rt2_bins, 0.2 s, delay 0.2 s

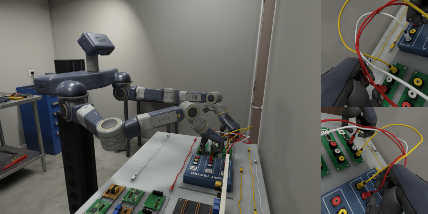R 672 -86 79, -1 -1 -100, 87 49 -1, 8, tips 18 30 106, 18 64 108, 7 43 74, -10 40 66, -21 39 60. L 734 102 67, 0 1 -100, -87 50 1, 8, tips 18 -30 106, 18 -64 108, 7 -43 74, -10 -40 66, -21 -39 59. Base. Camera 742 -922 508, -33 91 -26, 94 34 0

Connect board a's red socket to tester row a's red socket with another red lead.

0 127 128 125 130 128 132 252 129 129 128 129 127 128 128 128 128 128 128 128 128 128 128 129 128 124 126 126 126 250 128 128 128 128 129 129 128 128 128 128 128 128 128 128 128 128 128 128
